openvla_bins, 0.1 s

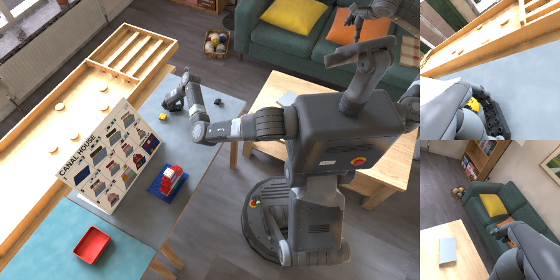R 578 -441 1172, 4 53 85, -5 -85 53, 96, tips 15 -12 123, 21 106 124, 4 106 125, -13 107 122, -28 104 102. L -186 -177 1510, 4 53 85, 100 -9 1, 59, tips 15 -10 124, 23 -84 126, 7 -84 125, -10 -40 65, -21 -39 58. Base. Camera 1207, -4 -53 -85

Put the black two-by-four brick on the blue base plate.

128 128 128 128 128 128 255 128 128 128 128 128 128 128 128 128 128 128 128 128 128 128 127 130 115 128 133 136 113 128 125 126 128 130 127 128 130 127 128 128 127 128 128 127 128 128 128
